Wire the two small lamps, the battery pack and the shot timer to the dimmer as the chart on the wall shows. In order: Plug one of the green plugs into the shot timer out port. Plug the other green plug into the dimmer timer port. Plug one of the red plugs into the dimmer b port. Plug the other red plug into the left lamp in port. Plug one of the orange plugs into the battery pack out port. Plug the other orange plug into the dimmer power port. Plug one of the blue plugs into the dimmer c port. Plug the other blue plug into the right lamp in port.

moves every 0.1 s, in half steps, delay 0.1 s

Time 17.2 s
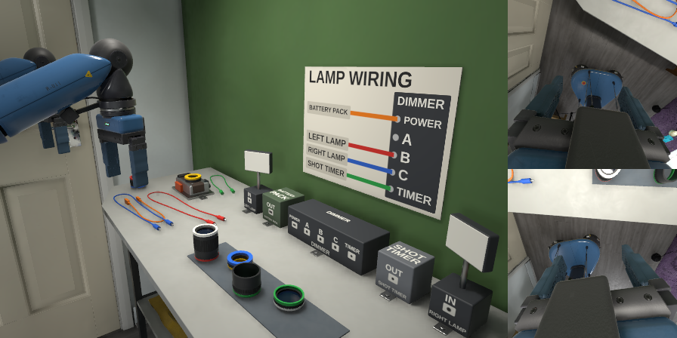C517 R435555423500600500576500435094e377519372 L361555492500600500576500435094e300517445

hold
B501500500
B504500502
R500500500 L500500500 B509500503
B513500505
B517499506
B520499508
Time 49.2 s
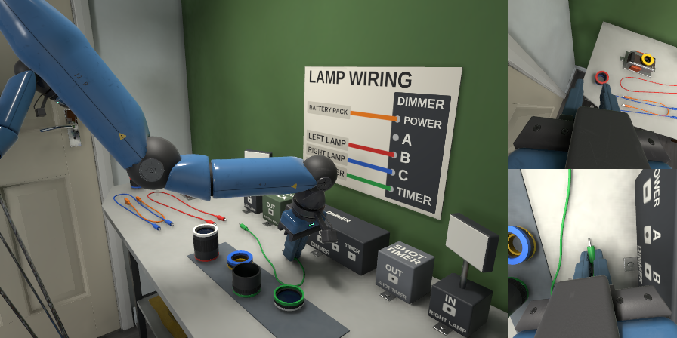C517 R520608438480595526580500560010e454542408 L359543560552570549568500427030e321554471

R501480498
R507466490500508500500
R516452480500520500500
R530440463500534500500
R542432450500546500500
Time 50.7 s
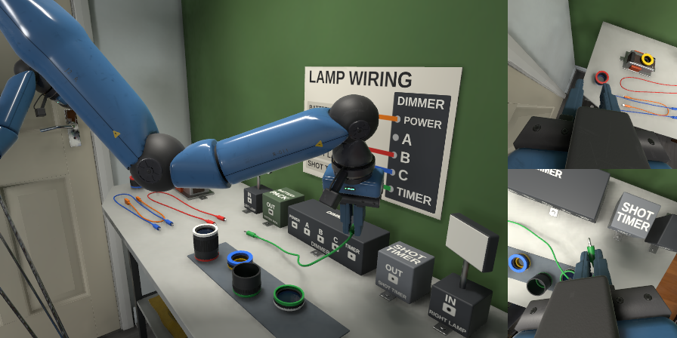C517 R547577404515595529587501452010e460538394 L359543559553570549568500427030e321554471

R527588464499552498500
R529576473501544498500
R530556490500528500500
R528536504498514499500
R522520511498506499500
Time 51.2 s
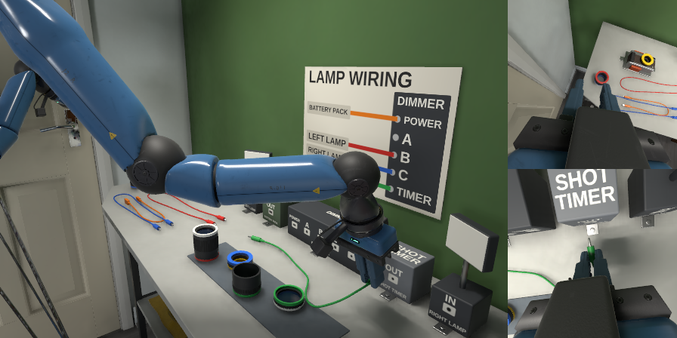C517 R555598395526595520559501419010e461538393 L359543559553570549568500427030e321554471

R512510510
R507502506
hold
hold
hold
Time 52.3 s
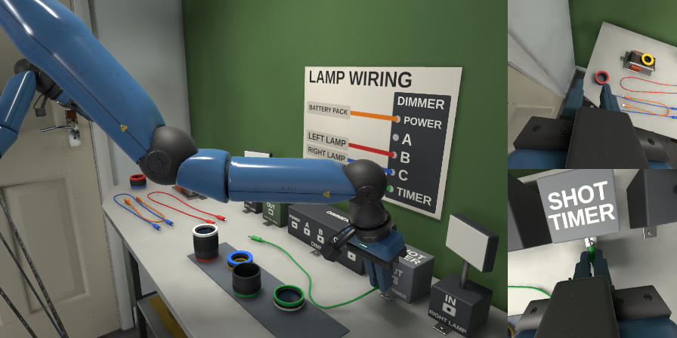C517 R560601398527594519557500418010e465535394 L359543560552570549568500427030e321554471

R510498507
R512498508
R514498508
R512498508
R516498511
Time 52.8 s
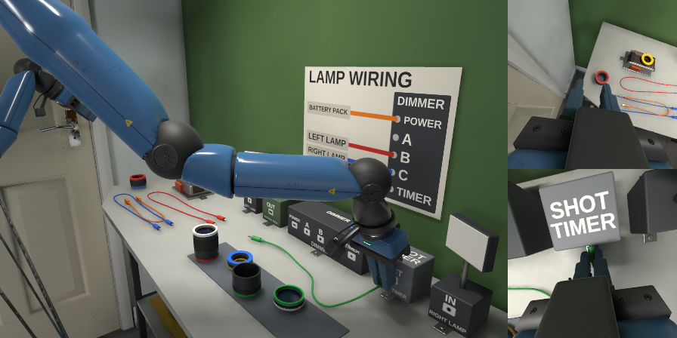C517 R561601399526595518557500418010e468532394 L359543559553570549568500427030e321554471

R519500512
R521500512
hold
hold
R511498505
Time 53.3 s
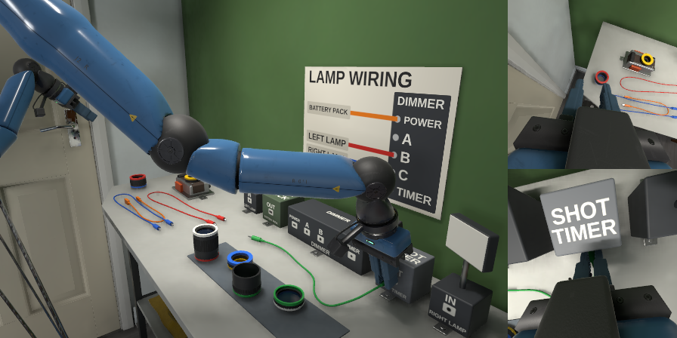C517 R562601400526595518557500418010e470530395 L359543559553570549568500427030e321554471

R507498504
R503498503
R500498500
R498498499
R496498499
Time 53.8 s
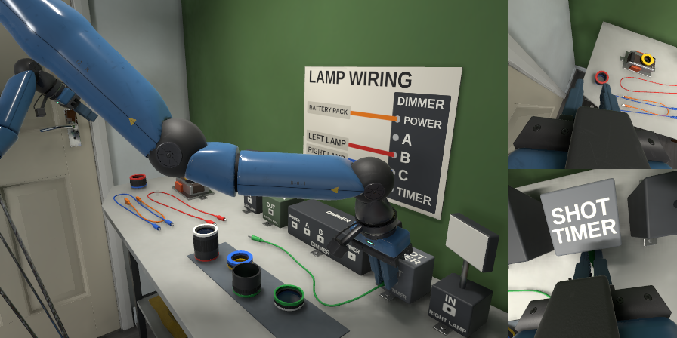C517 R562601400527595518557500418010e468532395 L359543559552570549568500427030e321554471

R494498498
hold
hold
R498498499500500500500
hold
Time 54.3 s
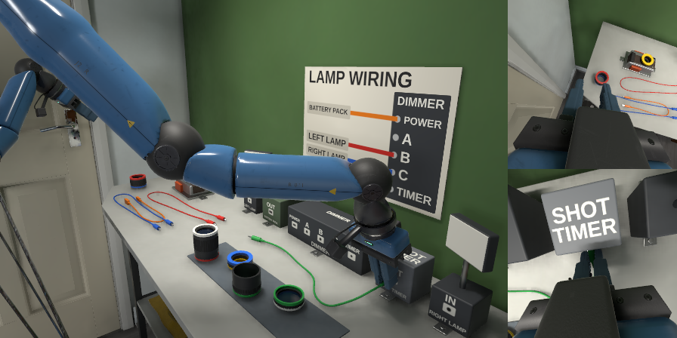C517 R562601400528594519557500417010e467533395 L360543560552570549568500427030e321554471

hold
hold
R496498499500500500512
hold
hold
R497498497
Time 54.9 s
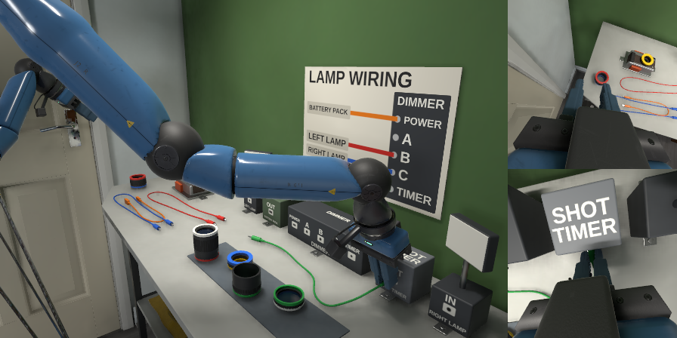C517 R562601400528594519556499417010e467533395 L360543560552570549568500427030e321554471

hold
hold
hold
R497494497
R494488492499500502500
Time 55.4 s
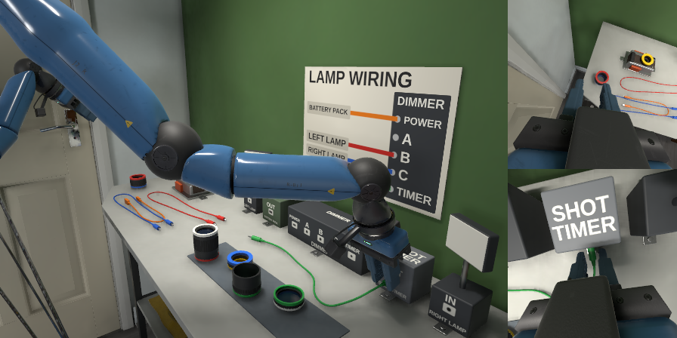C517 R562601400528594519556499417022e467533395 L359543560552570549568500427030e321554471

R485480494499498502500
R477470500500492500506
R463474518499478502500
R451482540499462504500
R436494563497446503500
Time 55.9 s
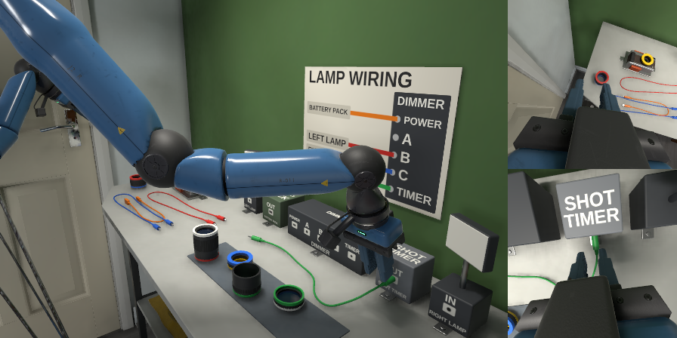C517 R557595400526595520563500422027e462537395 L359543559552570549568500427030e321554471

R426502576495434503500
R420506583494430505500
R420506583494428505500
R420506583495428503500
R420506581496428501500
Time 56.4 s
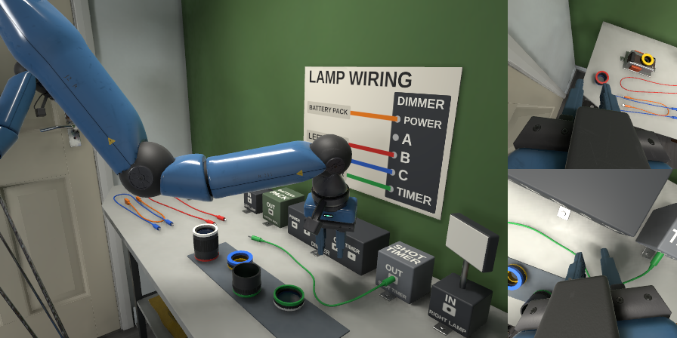C517 R537595421508596526596500472028e452543401 L359543560552570549568500427030e321554471

R421506579494428500500
R421506579494430500500
R423504579496430501500
R423506578496430499500
R426506574495432496500
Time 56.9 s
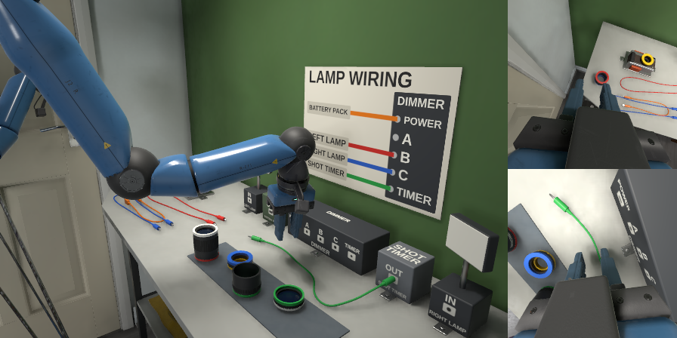C517 R513597445491598519589500545028e442547411 L359543560552570549568500427030e321554471

R432504570495436496500
R449502554498450499500
R465502534500468500500
R482502518500484500500
hold
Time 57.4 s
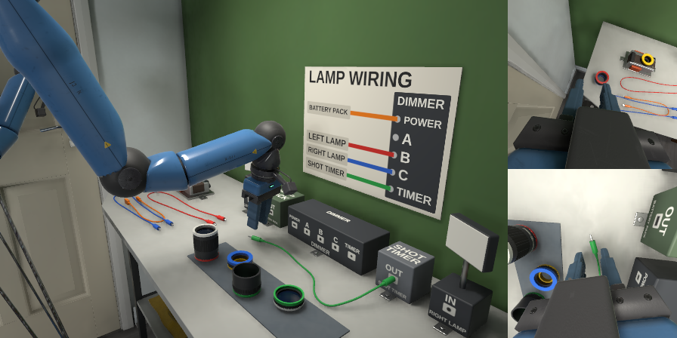C517 R499598459486598511561500579028e438548415 L359543560552570549568500427030e321554471

hold
hold
hold
hold
R498498501
R499498504
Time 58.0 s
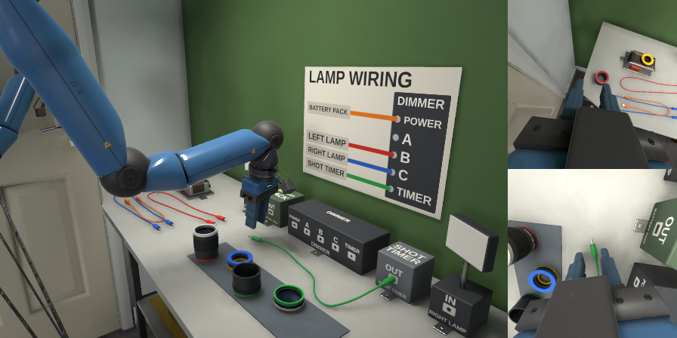C517 R499598460486598510559500580028e438548415 L359543560552570549568500427030e321554471

R499500502
hold
hold
hold
R502508499500498500496
R506518495500496500500
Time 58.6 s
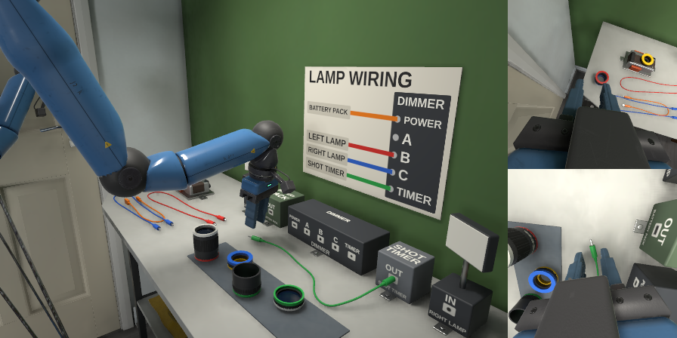C517 R499598460486598510560500580028e438548415 L359543560552570549568500427030e321554471

R508530494500494500500
R508536494501494498500
R507534496501496498500
R505530497
R502520499
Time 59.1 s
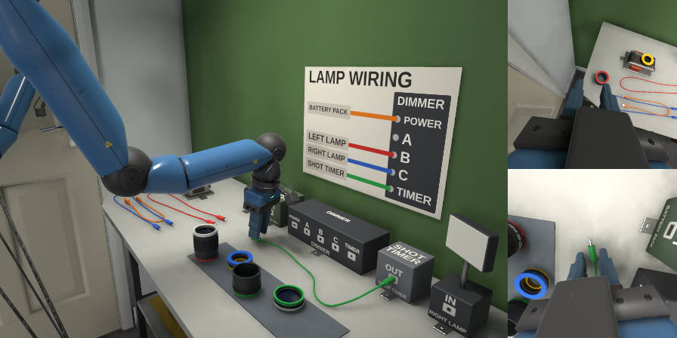C517 R501607459486598510556500583024e439548415 L359543560552570549568500427030e321554471

R500512500
R500504500500500500500
hold
hold
R500500500
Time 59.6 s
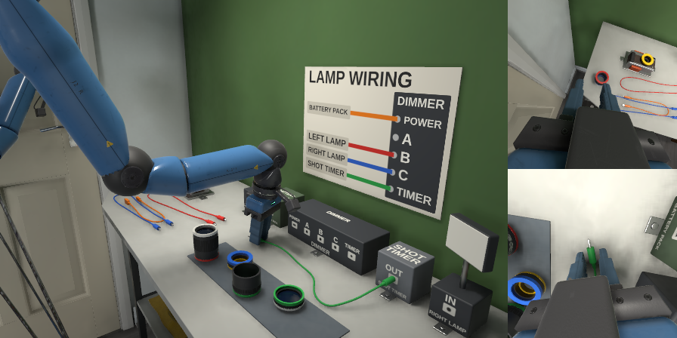C517 R501609459486598510556500583024e439548415 L359543560552570549568500427030e321554471

R500500500500500500476
hold
hold
hold
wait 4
R498490499
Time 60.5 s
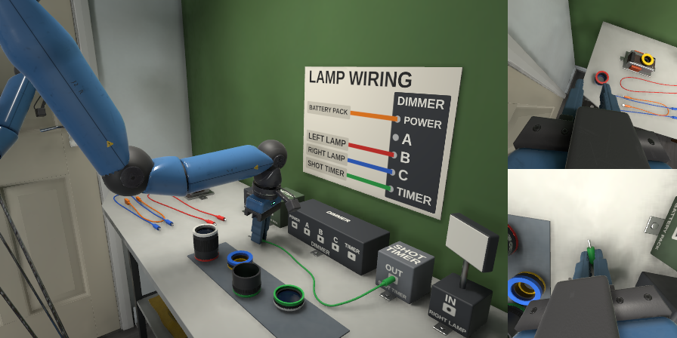C517 R501609459486598510556500583010e439548415 L359543560552570549568500427030e321554471

R501480498500502500500
R512464493500512500500
R529450486500524500500
R548440477500542500500
R562436466500556500500
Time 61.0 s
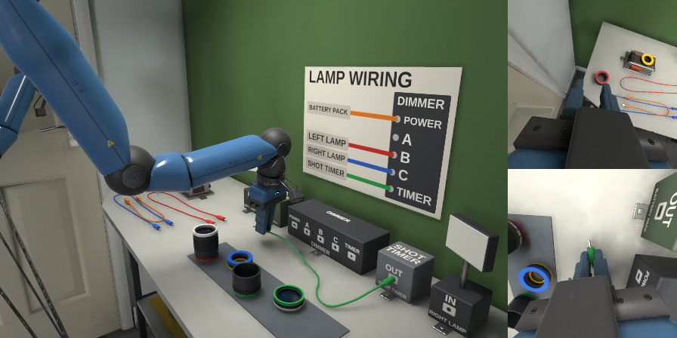C517 R505600457488599512566500575010e440547415 L359543560553570549568500427030e321554471

R565432455499566502500
R564430446500570500500
R559428440500570500500
R553430434500568500500
R549438433500570500500
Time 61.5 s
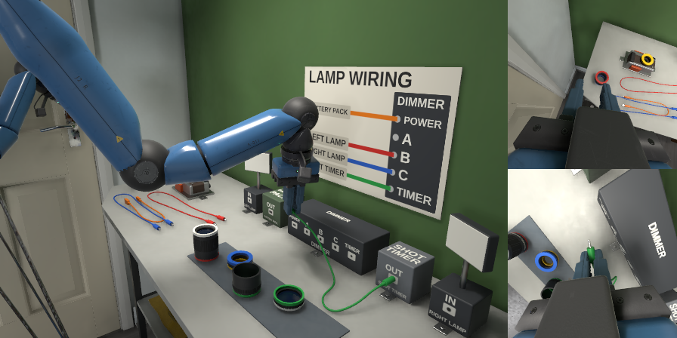C517 R522581442497598517598500520010e449544411 L359543560552570549568500427030e321554471

R544456436500570500500
R541496439500570500500
R535536444500570500500
R530570446499570502500
R527588452498568499500
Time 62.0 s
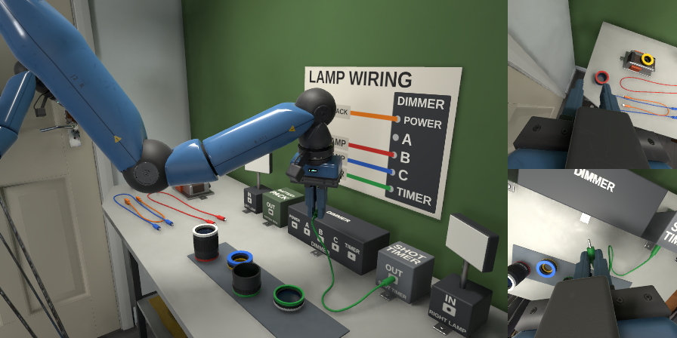C517 R533579426508598516589500455010e453543406 L359543560553570549568500427030e321554471

R525590457499562498500
R526580468501554498500
R529558486500538500500
R529536502498520499500
R522520509
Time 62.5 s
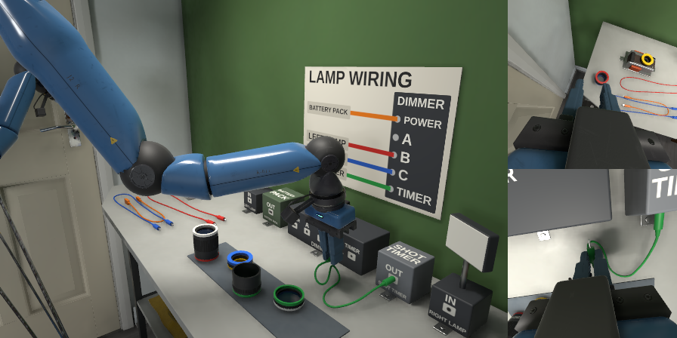C517 R541600417514599510558501418011e453543403 L359543559552570549568500427030e321554471

R516510511501502498500
hold
hold
hold
hold
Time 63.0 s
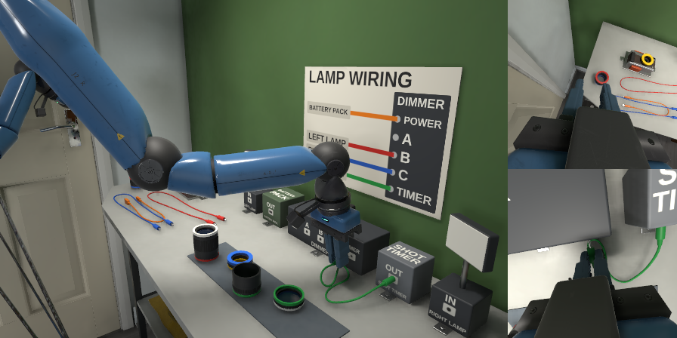C517 R543602419515598510556500417011e455541404 L359543559552570549568500427030e321554471

R502500501
R506500502
R507498504501500498500
R508498507
R508500507501500498500
R508500507
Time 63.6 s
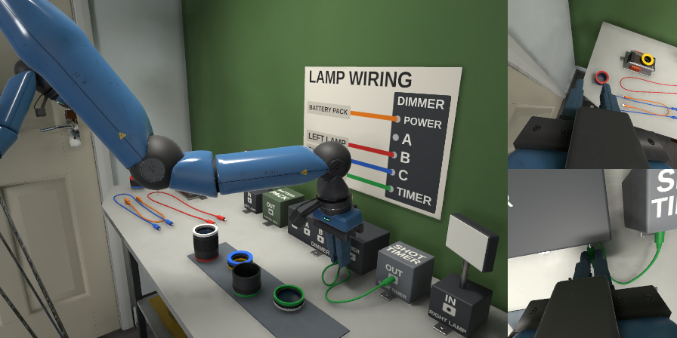C517 R545602420515598510556500417010e457540404 L359543560552570549568500427030e321554471

R508498507
R510498507
R512498508
R512498508
R514498508
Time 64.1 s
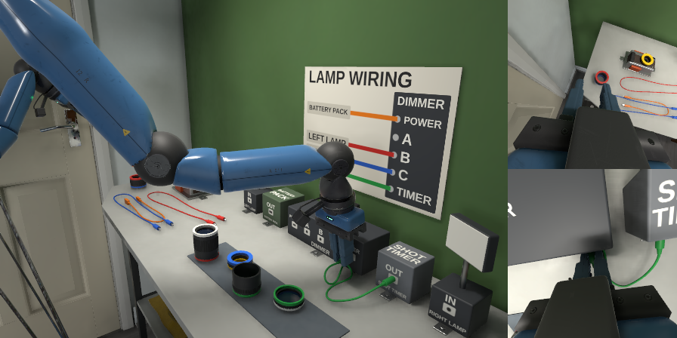C517 R547602421515598510556500417010e459539405 L359543559553570549568500427030e321554471

R516498511
R518498511
R521498512
R521498512
R518498511
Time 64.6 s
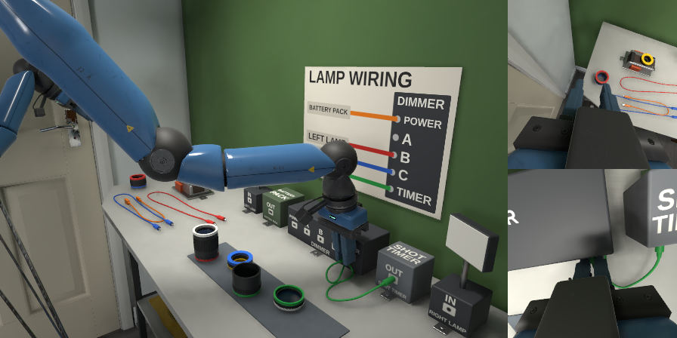C517 R548602422514599510556500417011e461537406 L359543559553570549568500427030e321554471

hold
R514498508
R511498505
R507498504
R503498503
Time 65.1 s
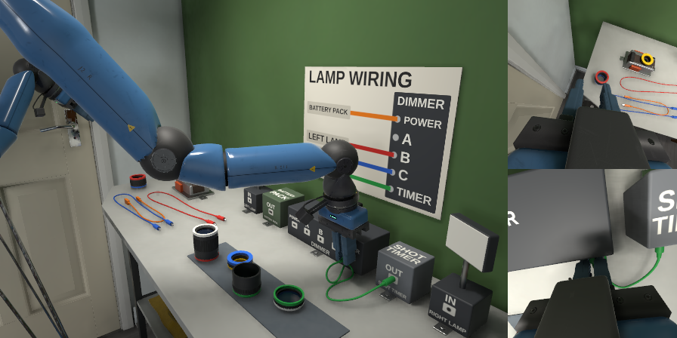C517 R548602422514599509556500417010e461537406 L359543559553570549568500427030e321554471

R502498501
R500498500
R498498499
hold
hold
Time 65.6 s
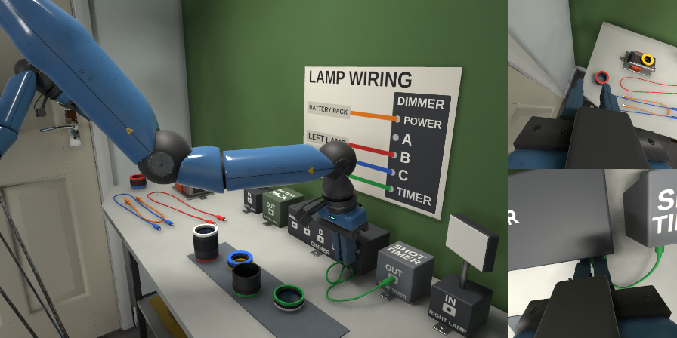C517 R548602422516598510556500417010e459539406 L359543560552570549568500427030e321554471

R498498499502500501512
hold
hold
hold
R498498499
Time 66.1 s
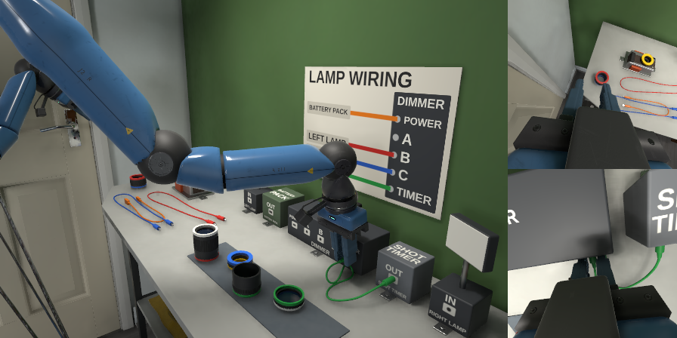C517 R548602421515598511556500417022e459538405 L359543560552570549568500427030e321554471

R498492499
R496484499
R487474500500502500500
R477468506500506500505
R461474526500516500500
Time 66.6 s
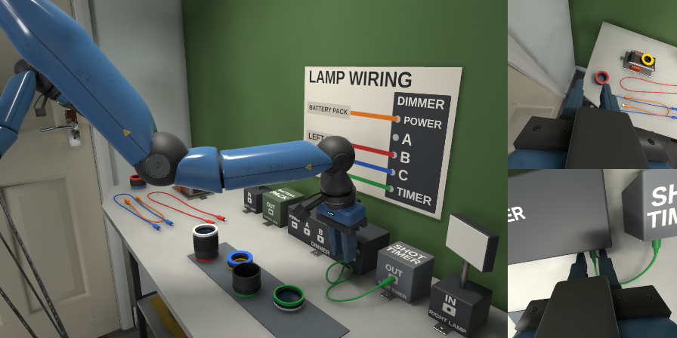C517 R546598421516598511556500417022e458540405 L359543560552570549568500427030e321554471

R444486548500528500500
R431496565498536499500
R424502576499540502500
R421504579501542502500
R421504577500544500500
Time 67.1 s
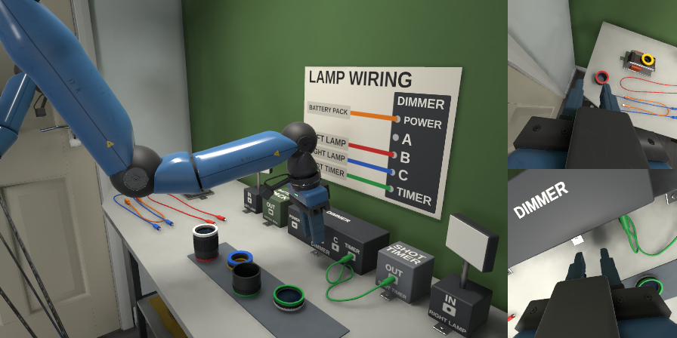C517 R531595435518598506531500405027e444547409 L359543560552570549568500427030e321554471

R419506576499544502500
R419506578501544502500
R419504578502544501500
R421504579502542501500
R419504578499542502500
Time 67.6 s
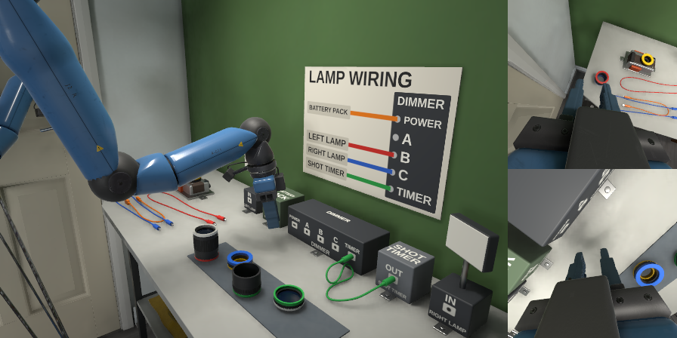C517 R509596457519598498490500400027e432550415 L359543560552570549568500427030e321554471

R419504578499544502500
R419504578502544501500
R419504578502542501500
R422504575501540502500
R430504569501538502500
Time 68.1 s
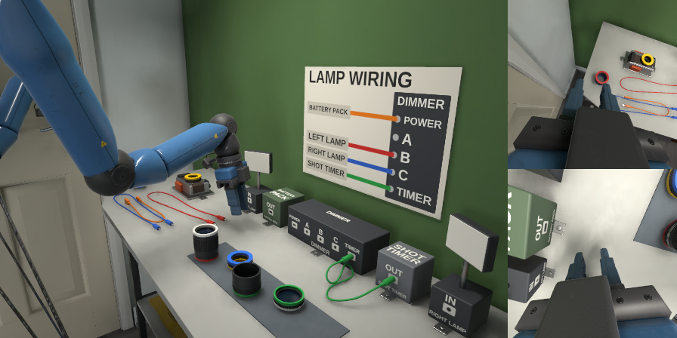C517 R487597479516598491452500413027e427550423 L359543560552570549568500427030e321554471

R446504551502530501500
R465500535502520501500
R483500516
hold
R500500500
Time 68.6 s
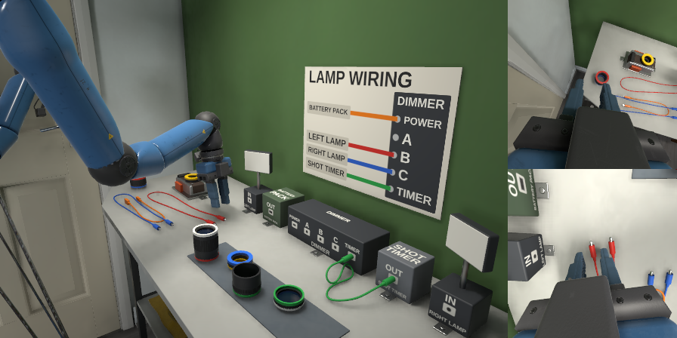C517 R474598491513598488432500426027e426547430 L359543560552570549568500427030e321554471

hold
R500500500500500500496
R498508501502500501500
R494518505501500502500
R494530505501498502500
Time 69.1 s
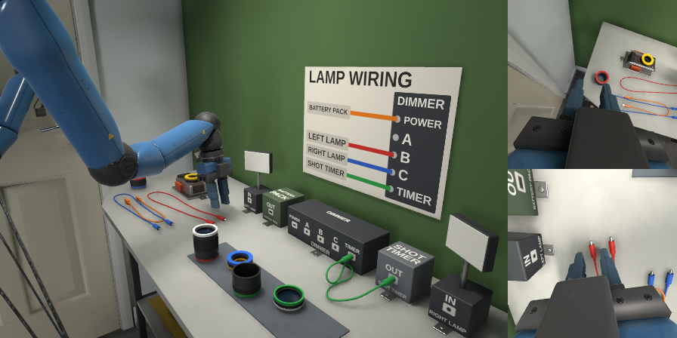C517 R473599492513599489432500426024e426547430 L359543560552570549568500427030e321554471

R496536507503498503500
R496536505
R497528503
R498520501
R500512500
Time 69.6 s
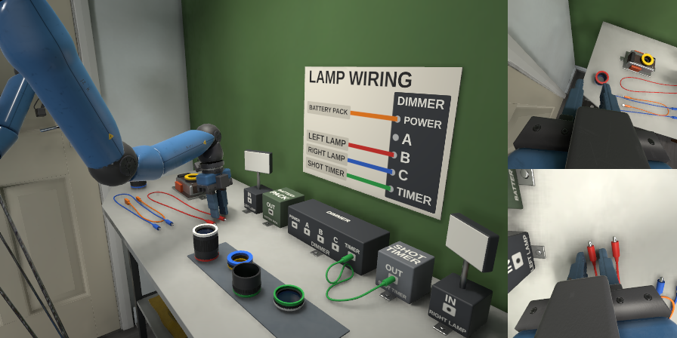C517 R473608493511599490433500426023e426547430 L359543560552570549568500427030e321554471

R500504500
hold
hold
R501500498500498500476
hold
R500500500
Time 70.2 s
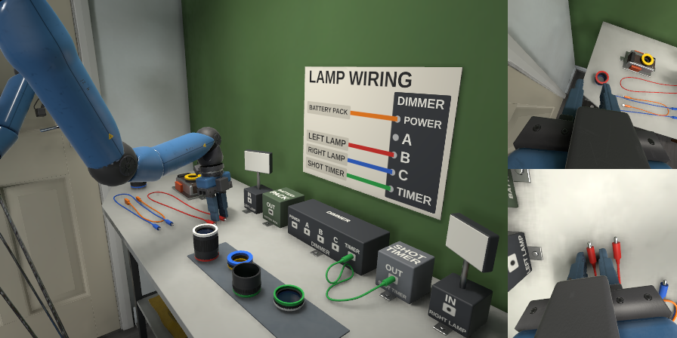C517 R472609493511599490434500425023e426547430 L359543560552570549568500427030e321554471

hold
hold
hold
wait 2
R500490500
R503480497
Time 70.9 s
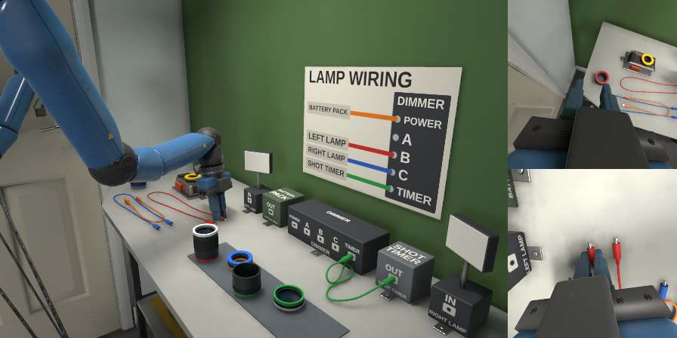C517 R472609493511599490434500425011e426547430 L359543560552570549568500427030e321554471

R513468485500492500500
R527462470500480500500
R548462449500466500500
R564468431500456500500
R572474423498450499500
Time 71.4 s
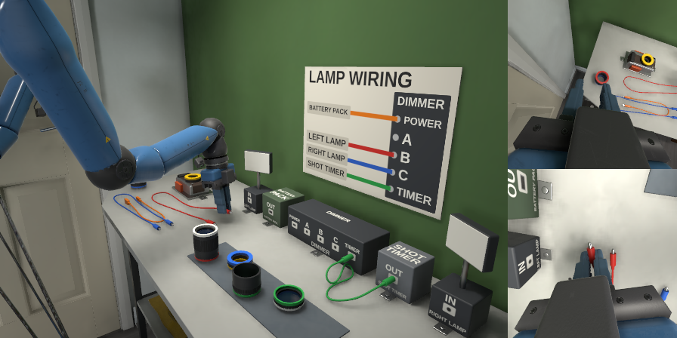C517 R479601487512599492446500416011e426549425 L359543560553570549568500427030e321554471

R575482420498448499500
R578492419498446499500
R576498418498444499500
R576500418501444498500
R578500419501444498500
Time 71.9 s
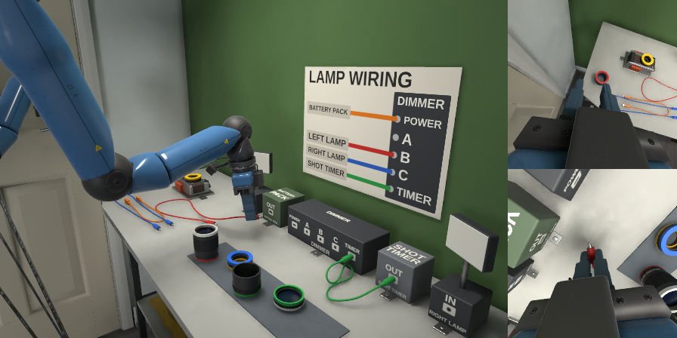C517 R499597464514599499493500400011e429551416 L359543560553570549568500427030e321554471

R579504417498444499500
R575506420498446499500
R571510429500450500500
R569512441501456498500
R558512465499470498500
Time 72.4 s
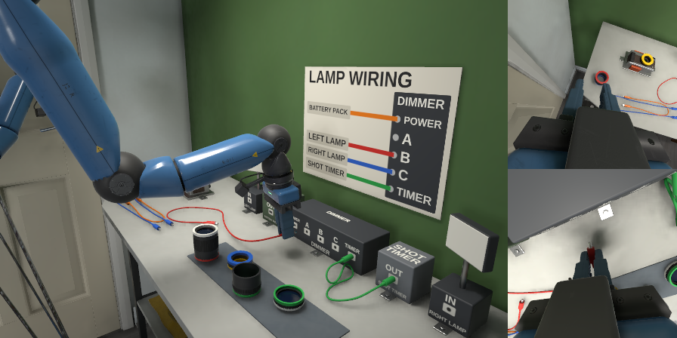C517 R520599443513599507543501410011e438549410 L359543559553570549568500427030e321554471

R545512490498482499500
R530510505
R516506509
R507502506
hold
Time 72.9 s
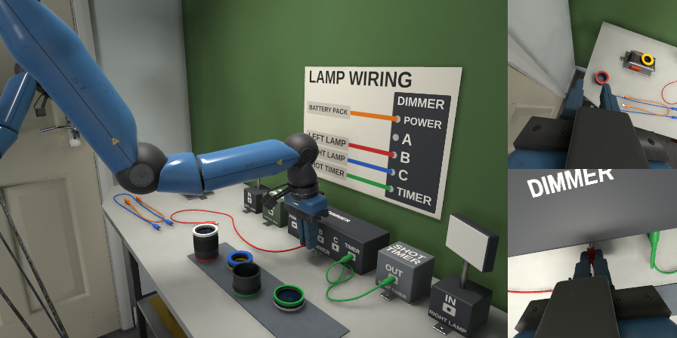C517 R531602439512599508556500417011e448545411 L359543560552570549568500427030e321554471

hold
R500500500
R503500503
R507498506501500498500
R508498507
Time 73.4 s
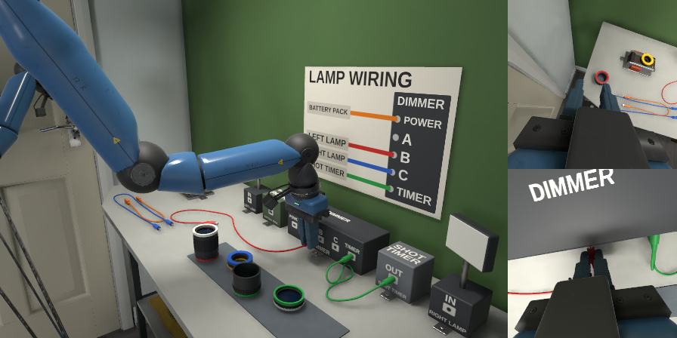C517 R532602440512599508556500417011e448544411 L359543559552570549568500427030e321554471

R509500505
R507500504
R508498507
R512500508
R514500508
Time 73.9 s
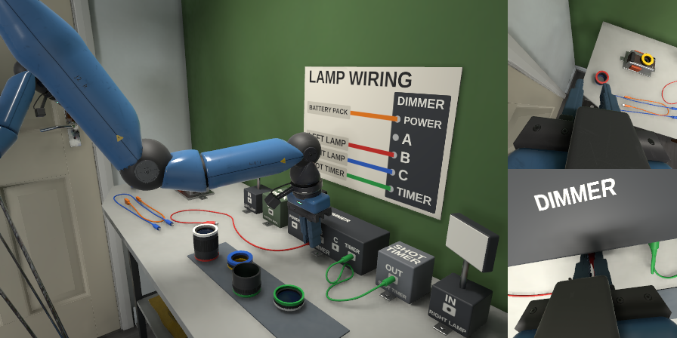C517 R533602441512599508556500417011e450543412 L359543559553570549568500427030e321554471

R514500508
R518500511
R519500512
R521500512
R516500511
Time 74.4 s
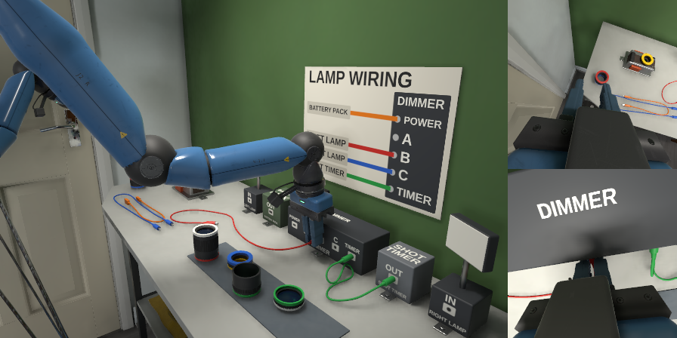C517 R534602441511599508556500417011e452542413 L359543559553570549568500427030e321554471

hold
R512500508
R509500505
R505500504
R502500501
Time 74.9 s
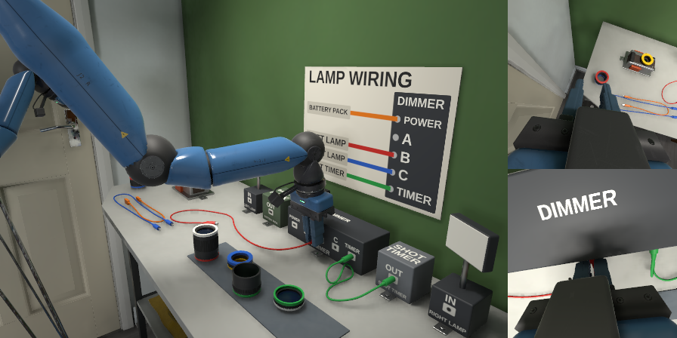C517 R534602441511599508556500417011e452542413 L359543559553570549568500427030e321554471

R500500500
R496500499
hold
hold
hold
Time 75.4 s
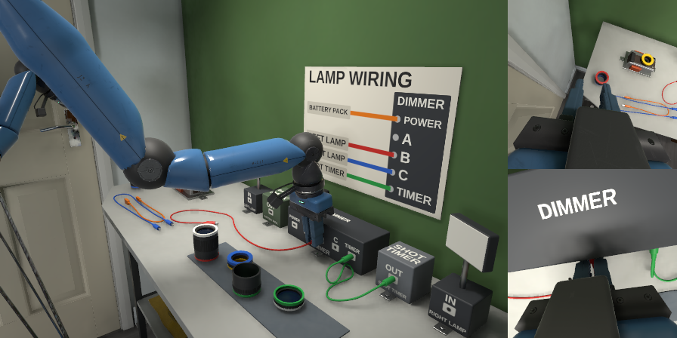C517 R534602441513599509556500417011e450543412 L360543560552570549568500427030e321554471

R496500499499500502512
hold
hold
hold
hold
hold
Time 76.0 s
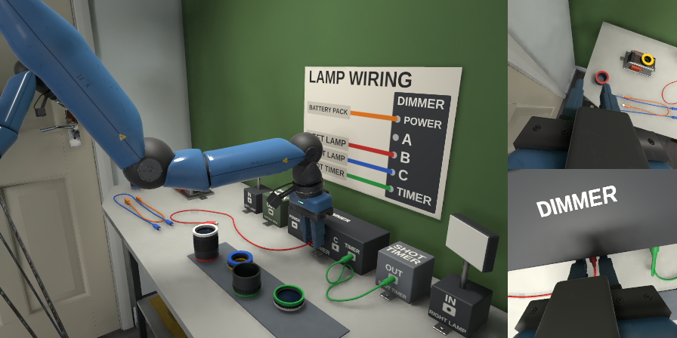C517 R534602441512599508556500417023e450543412 L359543560552570549568500427030e321554471

R501496498
R499490498
R494480498
R487470500
R474470509501504498505
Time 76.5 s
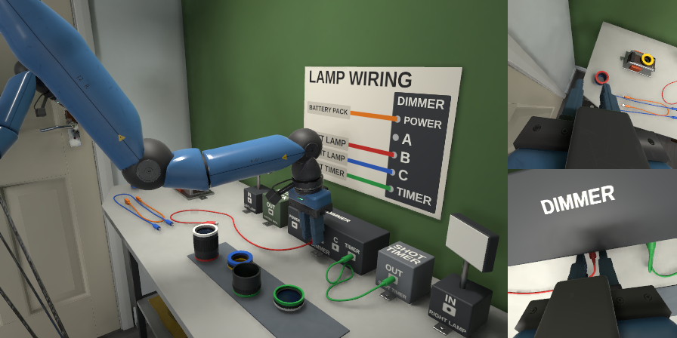C517 R532598441512599508556500417023e449544412 L359543560552570549568500427030e321554471

R458478523502508499500
R441488539502512499500
R427496551501518496500
R419504557501520496500
R416506559503520497500
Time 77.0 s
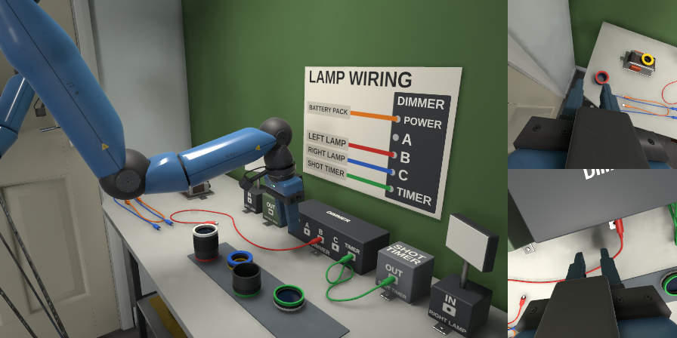C517 R518595451516598508546499411028e439548412 L359543560552570549568500427030e321554471

R416504561503518497500
R416504559504518495500
R416506561503520497500
R416506561501520496500
R416504559501520496500
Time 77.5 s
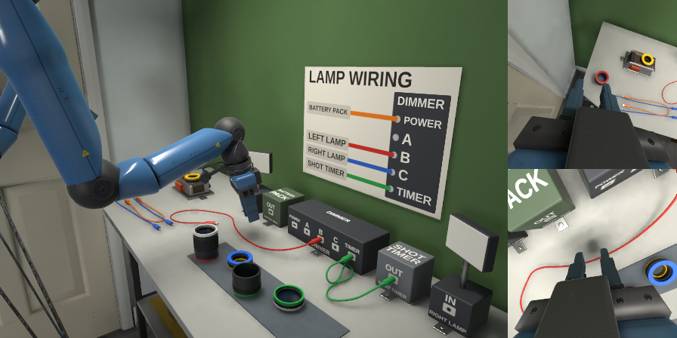C517 R495596467522597506529500404028e424552412 L359543559552570549568500427030e321554471

R416504559501520496500
R419504557501518496500
R424504555503516497500
R437504544503514497500
R457502531501510498500
